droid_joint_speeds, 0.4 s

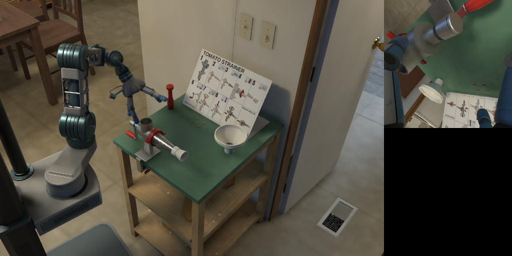R joints -41 -3 11 118 61 49 -30, 507 121 954, 23 -57 -79, 91 42 -4, 160, tips 0 -91 158, 124 0 138, 0 91 157, -124 0 138. Torso joints 526. Base. Camera -145 -1086 2031, 45 61 -66, 81 -59 0

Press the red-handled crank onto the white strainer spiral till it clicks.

[0.13, 0.05, 0.09, -0.23, -0.04, 0.04, -0.11, 0.00, 0.000, 0.005, 0.002, 0.000, 0.000, 0.000, 0.000, 0.000, 0.000, 0.000, 0.000, 0.000, 0.000, -0.002, 0.000, 0.016]
